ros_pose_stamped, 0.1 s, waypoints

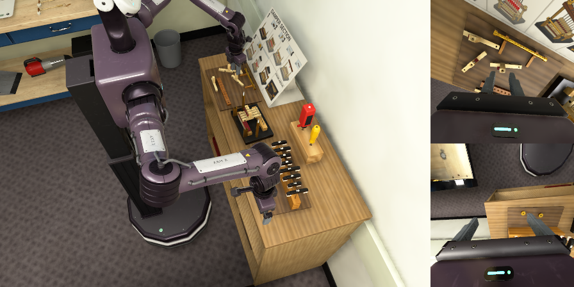R 362 -497 212, 0 0 -100, 0 100 0, 110. L 519 274 84, 0 0 -100, 35 -94 0, 30. Base. Camera 149 -869 1229, 11 54 -83, 96 -26 -4
right_pose: {position: {x: 0.3620, y: -0.4967, z: 0.2123}, orientation: {x: -0.001, y: -1.000, z: -0.001, w: 0.001}}
right_gripper: {position: 0.1100}
left_pose: {position: {x: 0.5192, y: 0.2738, z: 0.0844}, orientation: {x: 0.984, y: 0.176, z: 0.002, w: 0.000}}
left_gripper: {position: 0.0303}
base: {forward: 0.0000, left: 0.0000, turn_left: 0.000}

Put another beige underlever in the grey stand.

right_pose: {position: {x: 0.3622, y: -0.4961, z: 0.2125}, orientation: {x: 0.000, y: -1.000, z: -0.001, w: 0.001}}
left_pose: {position: {x: 0.5194, y: 0.2744, z: 0.0689}, orientation: {x: 0.984, y: 0.177, z: 0.002, w: 0.001}}
base: {forward: -0.0006, left: 0.0002, turn_left: 0.000}
